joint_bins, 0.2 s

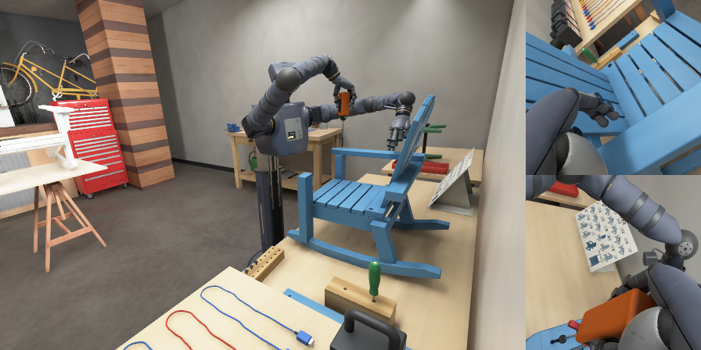R joints 124 8 -72 102 102 -77 46, 332 133 587, 0 -3 -100, 54 84 -2, 37, tips 19 20 124, 20 71 125, 5 73 125, -13 67 123, -28 67 109. L joints 100 49 -92 86 121 -68 -45, 565 182 397, 0 0 -100, -20 98 0, 74, tips 15 -2 124, 24 -91 126, 6 -91 125, -10 -40 66, -21 -39 60. Torso joints 720. Base. Camera 1070 -1007 664, -74 60 -30, 65 76 -7

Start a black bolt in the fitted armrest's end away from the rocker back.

127 129 128 129 128 128 128 59 128 128 128 128 128 128 128 128 128 128 128 128 128 128 128 128 127 128 127 128 128 128 195 128 128 128 128 128 128 128 128 128 128 128 128 128 128 128 128 128 128 128
